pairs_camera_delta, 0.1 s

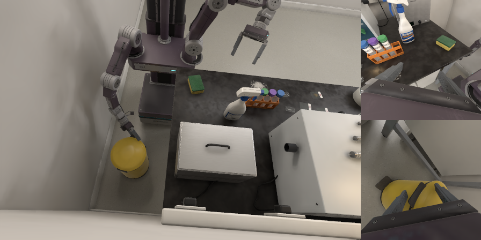R -328 130 1419, 44 78 45, 58 15 -80, 85. L 322 -320 977, -40 87 31, -77 -50 41, 110. Camera 1716, 8 -43 -90

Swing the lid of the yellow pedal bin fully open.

R: position x=+1 y=+2 z=-5 rotation rx=+0.5 ry=+1.5 rz=+1.0 | L: position x=+0 y=+0 z=+0
